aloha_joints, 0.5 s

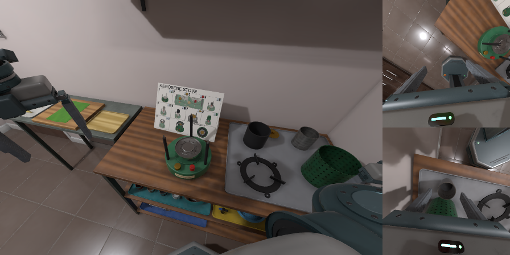R joints 57 131 -99 118 -86 49 17, 93 -688 134, 0 0 -100, 54 84 0, 92. L joints 107 45 -81 119 -69 101 -91, 483 205 396, 0 0 -100, 20 -98 0, 128. Torso joints 780. Base. Camera 129 -32 690, 67 -27 -70, -37 -93 0
[1.869, 0.785, -1.421, 2.081, -1.202, 1.771, -1.594, 1.00, 0.989, 2.283, -1.736, 2.064, -1.495, 0.859, 0.290, 0.72, 0.780, 0.000, 0.000, 0.000]

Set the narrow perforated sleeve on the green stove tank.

[1.869, 0.785, -1.422, 2.081, -1.202, 1.771, -1.594, 1.00, 1.001, 2.224, -1.830, 2.041, -1.559, 0.782, 0.335, 0.64, 0.780, 0.000, 0.000, 0.001]
